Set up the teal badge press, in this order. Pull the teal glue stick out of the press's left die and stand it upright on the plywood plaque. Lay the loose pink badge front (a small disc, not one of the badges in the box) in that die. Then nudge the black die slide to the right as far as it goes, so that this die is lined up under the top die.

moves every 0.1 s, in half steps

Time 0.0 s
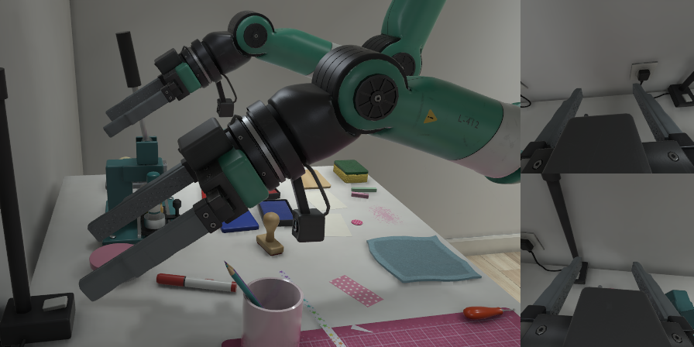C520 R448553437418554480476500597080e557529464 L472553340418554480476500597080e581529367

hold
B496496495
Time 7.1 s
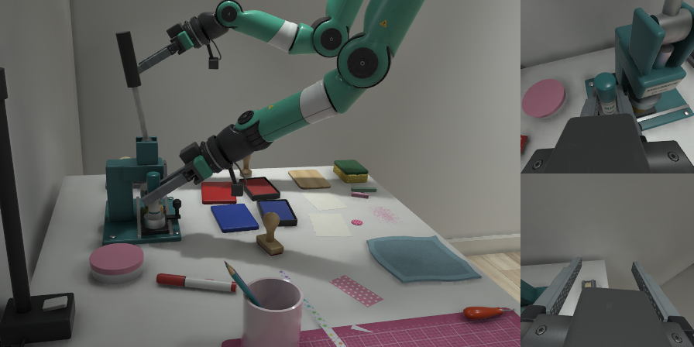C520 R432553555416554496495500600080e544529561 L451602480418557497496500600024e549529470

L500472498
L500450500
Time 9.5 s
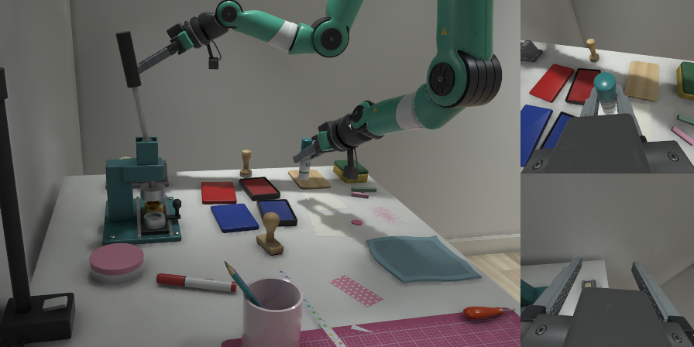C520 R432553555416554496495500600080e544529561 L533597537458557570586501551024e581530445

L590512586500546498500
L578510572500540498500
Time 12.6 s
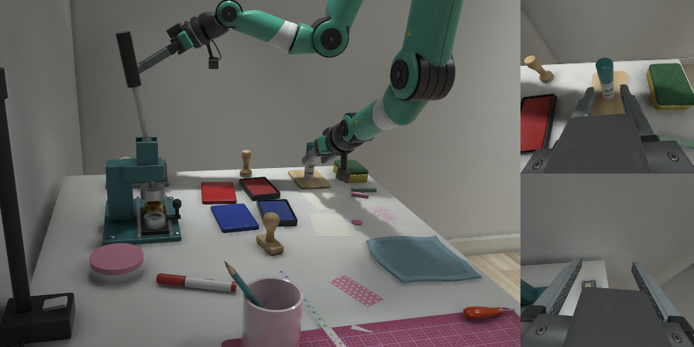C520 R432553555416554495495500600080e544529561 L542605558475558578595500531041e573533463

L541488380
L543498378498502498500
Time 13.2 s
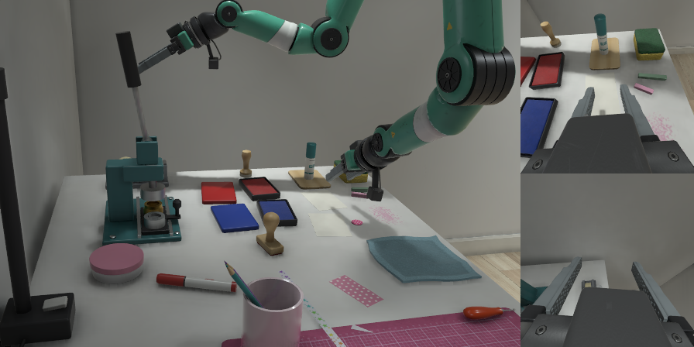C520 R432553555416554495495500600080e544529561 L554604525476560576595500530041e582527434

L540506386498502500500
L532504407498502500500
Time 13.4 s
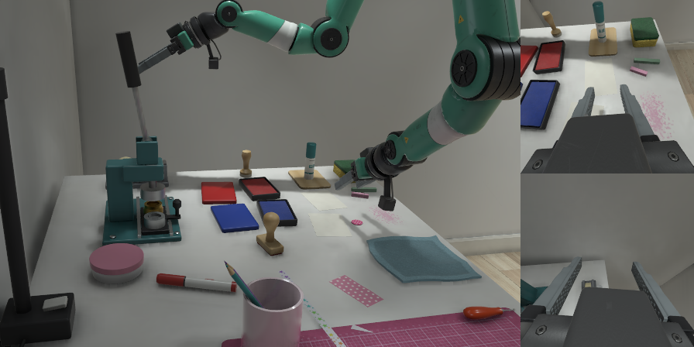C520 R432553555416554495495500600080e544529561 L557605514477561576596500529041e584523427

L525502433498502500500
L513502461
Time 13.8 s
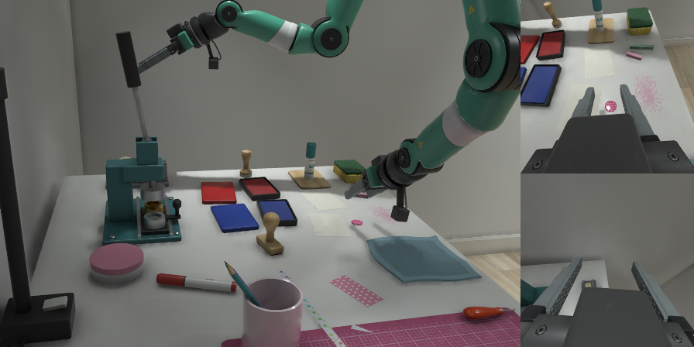C520 R432553555416554495495500600080e544529561 L560605505478562576596500528041e585520422

L500500500
hold
L500502500
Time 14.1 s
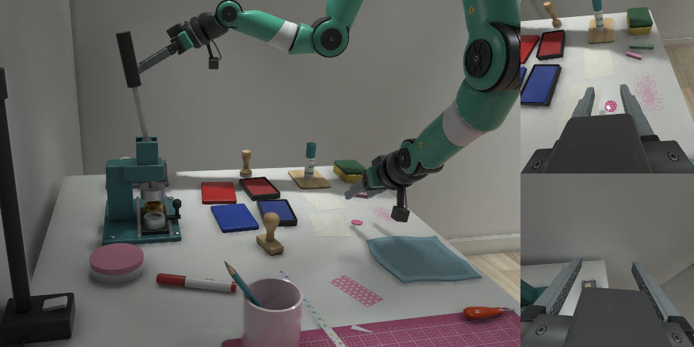C520 R432553555416554496495500600080e544529561 L560605505478562576596500528041e585520422

L500520500
L502540500
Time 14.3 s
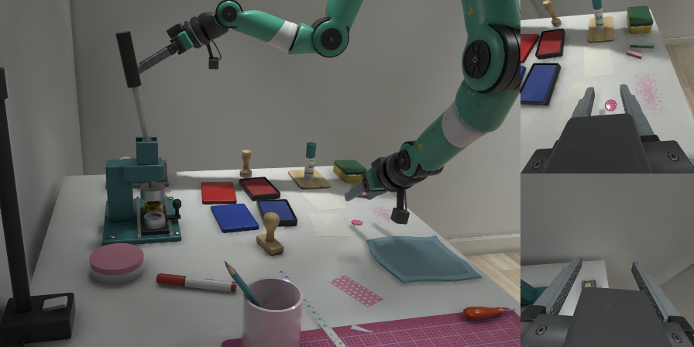C520 R432553555416554496495500600080e544529561 L560607505478562576596500528041e585520422

L504560502500502500500
L504568500
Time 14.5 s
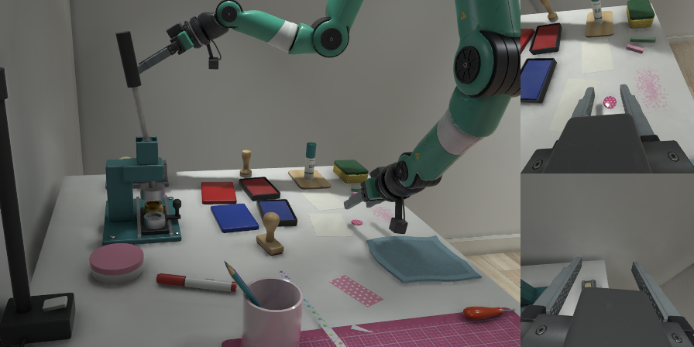C520 R432553555416554496495500600080e544529561 L561613505478561576596500528041e583522426

L502558500
L502542500
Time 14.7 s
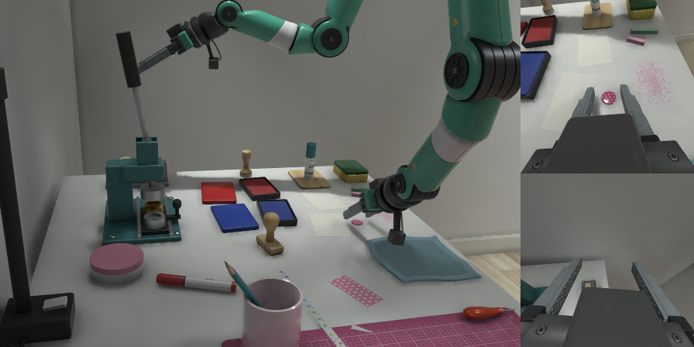C520 R432553555416554496495500600080e544529561 L561618505478561576596500527041e582525431

hold
hold
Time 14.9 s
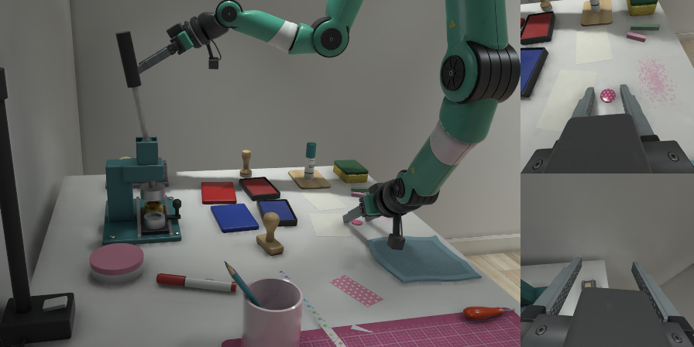C520 R432553555416554496495500600080e544529561 L561620506478561576596500527041e582526433

L500502500
hold
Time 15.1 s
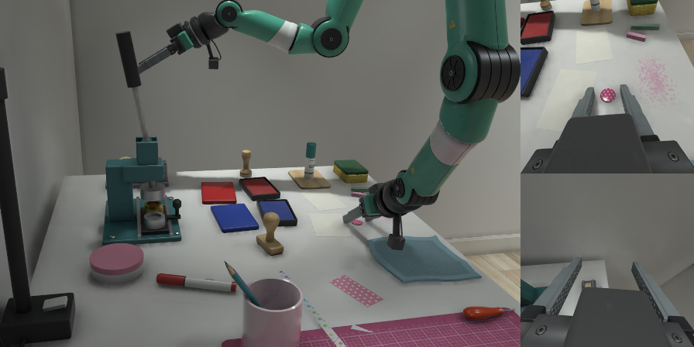C520 R432553555416554496495500600080e544529561 L561620505478561576596500527041e582527433

hold
hold
L500500500500500500482
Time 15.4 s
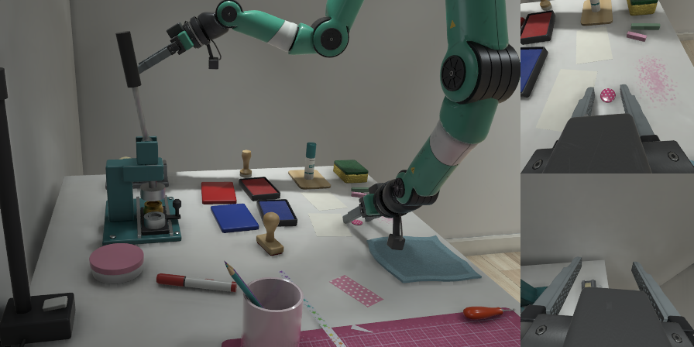C520 R432553555416554496495500600080e544529561 L561620506478562576596500527041e582527433

hold
hold
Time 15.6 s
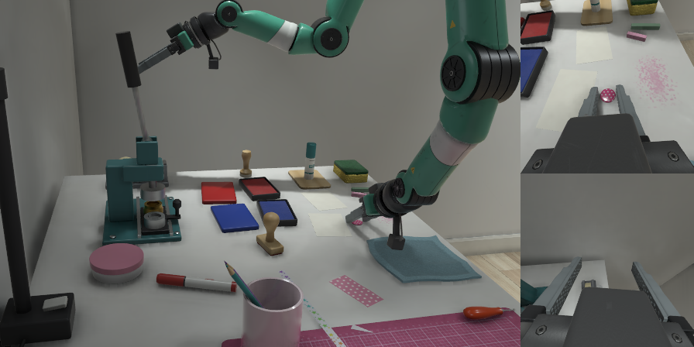C520 R432553555416554496495500600080e544529561 L561620506478562576596500527025e582527433

L500500500500500500495
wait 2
L500496500
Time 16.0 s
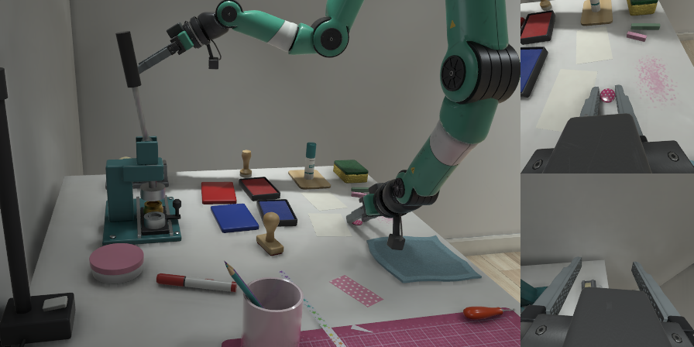C520 R432553555416554496495500600080e544529561 L561620506478562576596500527024e582527434

L500478500
L496456498
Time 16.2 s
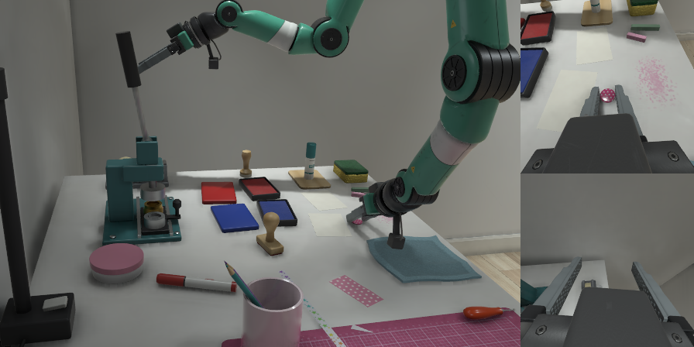C520 R432553555416554496495500600080e544529561 L561619506478562576596500527024e582526432

Re500500500 L486428496500492500500e528466441
L470412494500482500500
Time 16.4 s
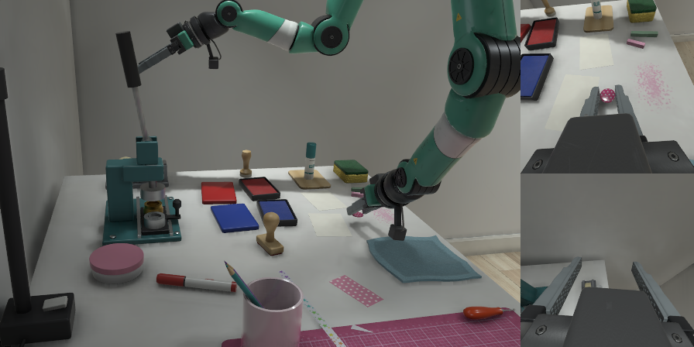C520 R432553555416554495495500600080e544528561 L560613505477562575596500529024e584523428

L455422490500470500500
L443440487502464500500
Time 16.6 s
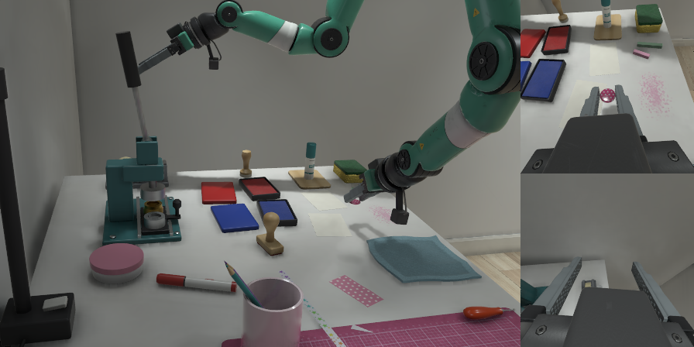C520 R432553555416554495495500600080e544529561 L557605504472562573593500536024e589520423

L433466486502458502500
L428482483500456502500
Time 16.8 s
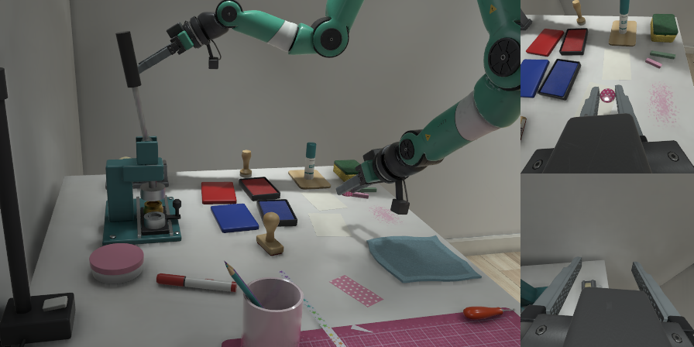C520 R432553555416554495495500600080e544529561 L552602503463562569588500547024e594519424

L424492480500456500500
L418496480500456500500
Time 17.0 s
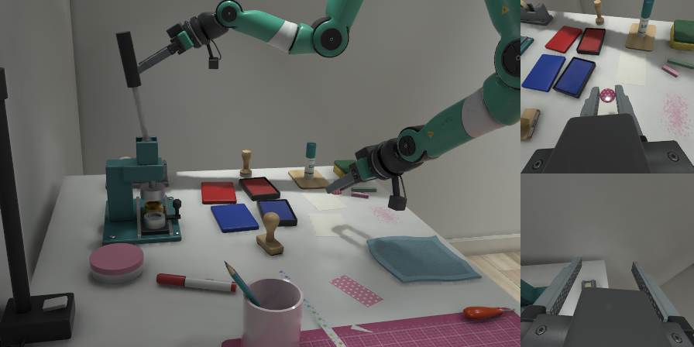C520 R432553555416554496495500600080e544529561 L545601502454562564581500558024e599519427

L412498477500454500500
L404500476500454500500
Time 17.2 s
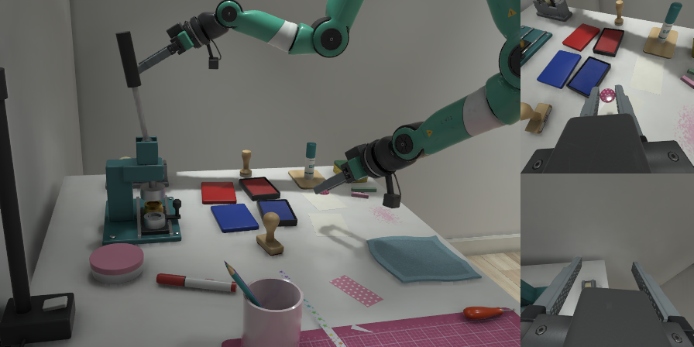C520 R432553555416554496495500600080e544529561 L538601500446562557572500569024e602521433

L397500473500454500500
L387500470500456500500
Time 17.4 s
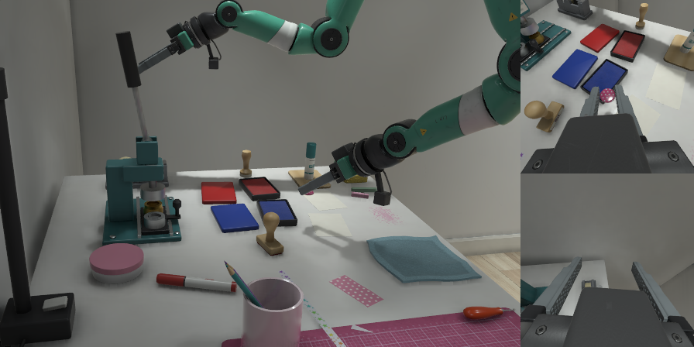C520 R432553555416554496495500600080e544529561 L529601498438562549562499578024e603523439

L377500467498456502500
L371500466498458500500
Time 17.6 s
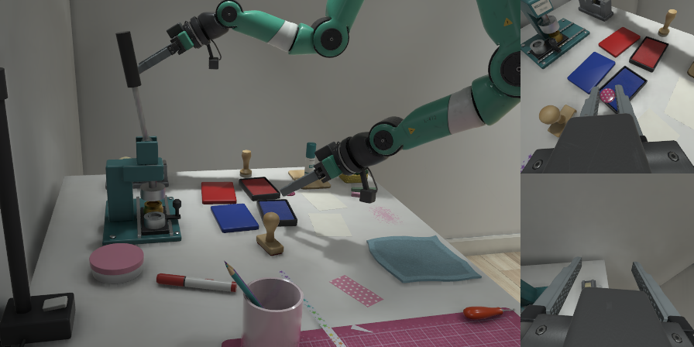C520 R432553555416554496495500600080e544529561 L518601496432562540551500586024e602525446

L370500464498460500500
L370498464498460500500
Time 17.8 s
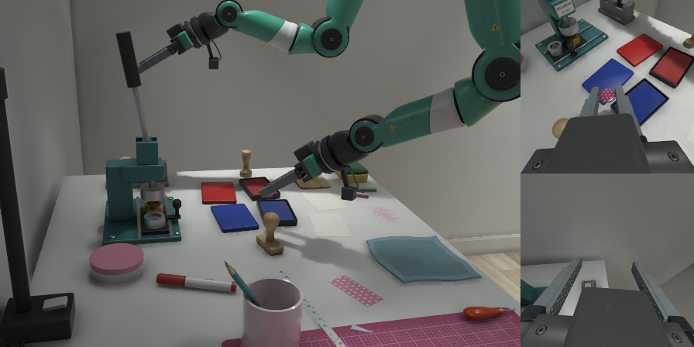C520 R432553555416554496495500600080e544529561 L507601493428562532540500592024e597528451

L370498464500460500500
L369498466500462500500
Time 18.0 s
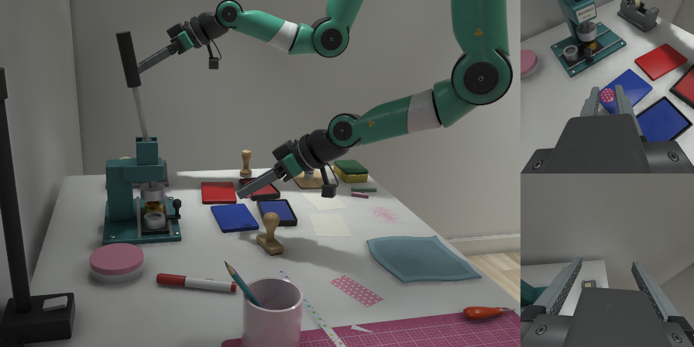C520 R432553555416554496495500600080e544529561 L495601490425562523529500596024e590531456

L369498466500464500500
L371500468498466500500
